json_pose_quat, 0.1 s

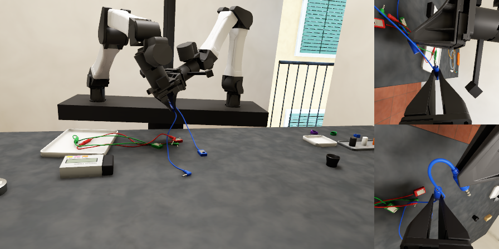R 423 24 920, -9 51 -86, -26 82 51, 10. L 363 5 965, 65 -66 -38, 22 -32 92, 8. Camera 1258 18 1109, -96 6 -28, 5 100 5
{"right": {"position": [0.423, 0.024, 0.920], "rotation": [0.008, 0.138, -0.954, -0.266], "gripper": 0.010}, "left": {"position": [0.363, 0.005, 0.965], "rotation": [0.509, 0.779, 0.289, 0.226], "gripper": 0.008}}

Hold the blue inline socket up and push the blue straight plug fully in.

{"right": {"position": [0.423, 0.029, 0.942], "rotation": [0.017, 0.207, -0.908, -0.363], "gripper": 0.000}, "left": {"position": [0.367, -0.010, 0.969], "rotation": [0.515, 0.784, 0.244, 0.246], "gripper": 0.000}}
